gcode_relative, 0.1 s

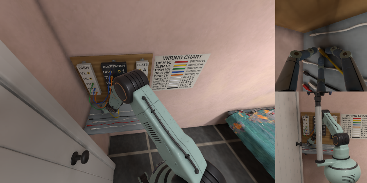R 625 245 863, 62 36 -70, -59 -37 -72, 26, tips 0 -21 147, 18 11 147, -19 11 147. Base. Head -25 43. Camera 47 175 1544, 66 -31 -69, -42 -91 0

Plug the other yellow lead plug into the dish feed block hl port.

G91 G1 X0.0 Y0.0 Z0.0 A0.0 B0.0 C0.0 S24.8
M100 (thumb) 0.0 3.0 0.0
M100 (index) -2.5 -1.6 0.0
M100 (middle) 2.5 -1.5 0.0
